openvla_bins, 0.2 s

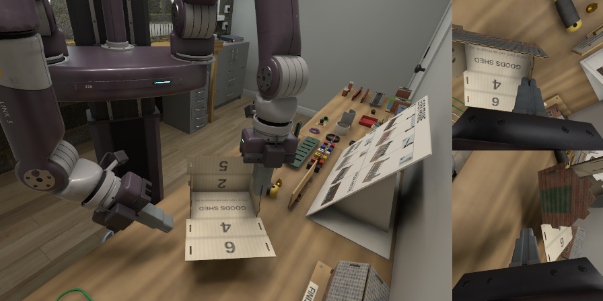R -119 143 485, 65 55 53, 73 -64 -24, 0. L 69 75 505, -9 86 51, 99 1 15, 1. Base. Camera 463, 9 -84 -54

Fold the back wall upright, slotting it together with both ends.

130 134 122 130 105 113 0 128 115 114 126 147 140 0 128 128 128
